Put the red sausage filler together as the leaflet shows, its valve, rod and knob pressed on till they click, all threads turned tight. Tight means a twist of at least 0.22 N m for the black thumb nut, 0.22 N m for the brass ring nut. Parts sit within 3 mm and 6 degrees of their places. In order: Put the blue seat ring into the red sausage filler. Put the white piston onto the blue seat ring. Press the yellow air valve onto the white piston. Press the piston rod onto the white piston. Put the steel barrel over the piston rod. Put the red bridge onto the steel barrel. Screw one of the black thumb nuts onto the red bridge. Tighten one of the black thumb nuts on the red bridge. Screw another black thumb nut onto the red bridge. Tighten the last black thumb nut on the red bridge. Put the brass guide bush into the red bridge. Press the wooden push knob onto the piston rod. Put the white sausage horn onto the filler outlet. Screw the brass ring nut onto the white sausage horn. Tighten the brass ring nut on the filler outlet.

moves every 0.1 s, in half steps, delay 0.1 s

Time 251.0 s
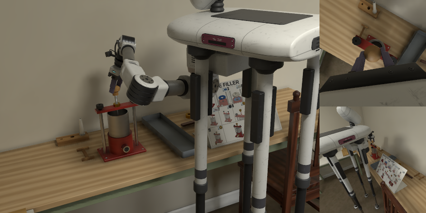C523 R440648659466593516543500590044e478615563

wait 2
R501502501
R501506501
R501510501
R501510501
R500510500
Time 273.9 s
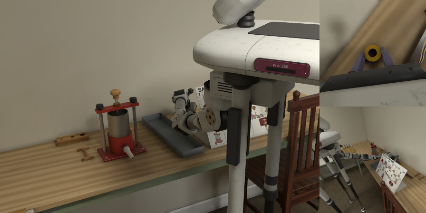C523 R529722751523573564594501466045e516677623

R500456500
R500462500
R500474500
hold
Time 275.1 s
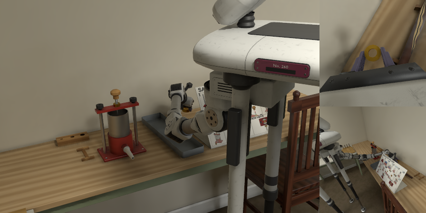C523 R523709744522571567588515455045e508681616

R437464414524542544500
R441464405524544549500
R451468398525544550500e459546403
R465474394525544550500e471550397
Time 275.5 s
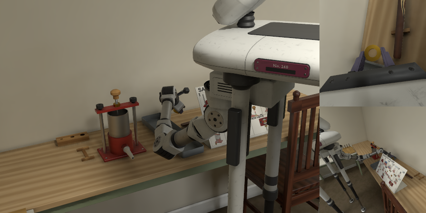C523 R511702725519566573562550439045e496691599

R480484392524542551500e485552395
R491490387523540554500
R504494388522538552500
R511496393520536549500
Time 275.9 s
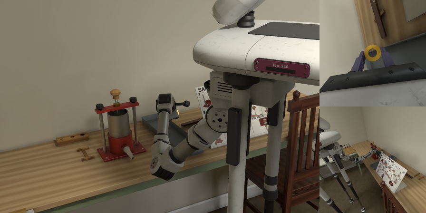C523 R507699703517559579519576438045e492702577

R514498408517530541500
R510500427513524535500
R508502450509516525500
R505502468505510516500
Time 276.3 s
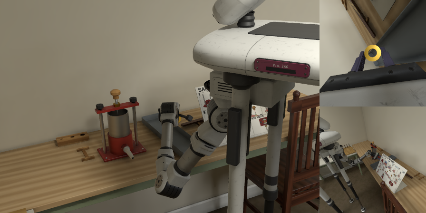C523 R509699685516555582485583447045e497710559

R502500484
R501500494501502502500
hold
hold
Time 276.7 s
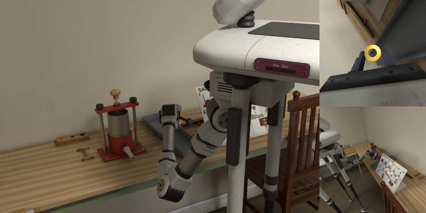C523 R509699682516554582480583449045e498712555

hold
B500503500
B501508500
B501514500
B501520500
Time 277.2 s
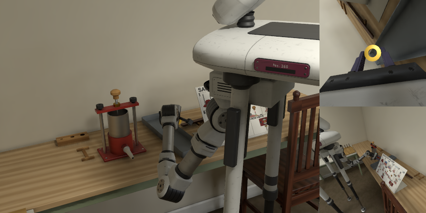C523 R509699681516554582480584449045e498712554

B501526500
B502531500
B503535500
B503539501
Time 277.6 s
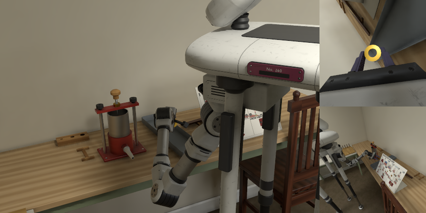C523 R503699673516554582480584449045e491712546

B502541501
B502543500
B503544500
B503544500
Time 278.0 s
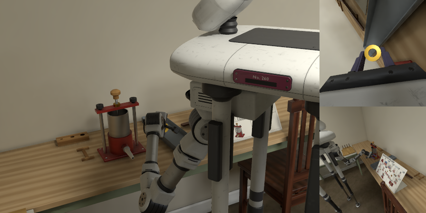C523 R492699660516554583480584449045e481712533

B503543501
B502542500
B502540500
B502537500
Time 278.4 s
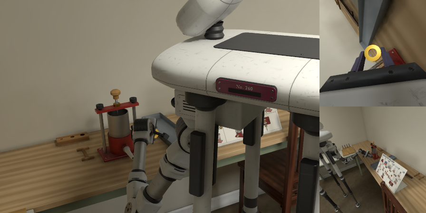C523 R481699648516554583480584449045e469712519

B502532501
B502527500
B501522500
B501517500
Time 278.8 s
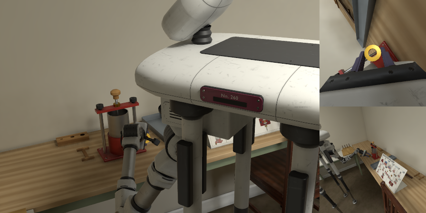C523 R471699636516554583480584449045e460712508

B501511500
hold
hold
hold
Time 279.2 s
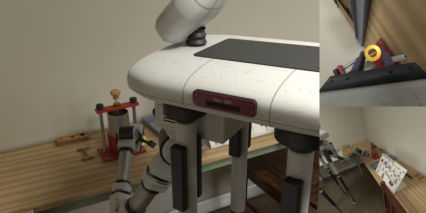C523 R468699632516554583480584449045e457712504

hold
hold
R498500489502502503500
R494500475504506509500
